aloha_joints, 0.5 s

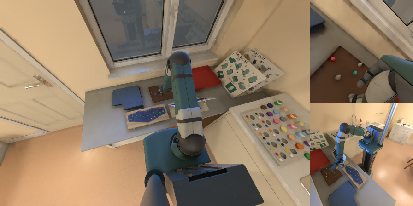R joints 3 59 108 -23 0, 602 -15 81, 0 0 -100, 100 -6 0, 10, tips 15 29 124, 15 64 126, 6 43 74. Torso joints 778. Base. Camera 6 160 933, 50 -9 -86, -19 -98 0
[0.056, 1.025, 1.881, -0.407, 0.008, 0.10, 0.015, 0.029, 0.124, 0.015, 0.064, 0.126, 0.006, 0.043, 0.074, 0.778, 0.000, 0.000, 0.000]

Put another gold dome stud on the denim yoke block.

[0.107, 1.195, 1.488, -0.187, 0.002, 0.10, 0.015, 0.029, 0.124, 0.015, 0.064, 0.126, 0.006, 0.043, 0.074, 0.778, 0.000, 0.000, 0.000]
